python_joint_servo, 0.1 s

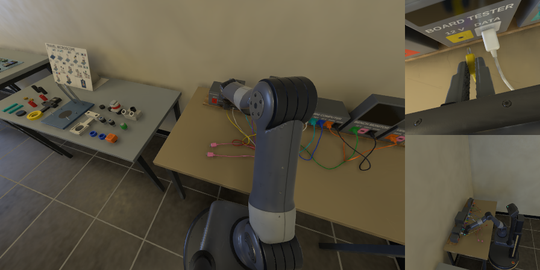R joints -25 43 70 -19 40 36, 645 226 61, 50 0 -87, 2 -100 1, 11. Torso joints 414. Base. Camera 12 177 593, 58 19 -79, 31 -95 0
arm.servo_j([-0.443, 0.750, 1.229, -0.331, 0.706, 0.627])
arm.gripper.move(0.011)
torso.move(0.414)
base.move(0.000, 0.000, 0.000)

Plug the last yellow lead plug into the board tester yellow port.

arm.servo_j([-0.444, 0.772, 1.190, -0.328, 0.725, 0.625])
arm.gripper.move(0.000)
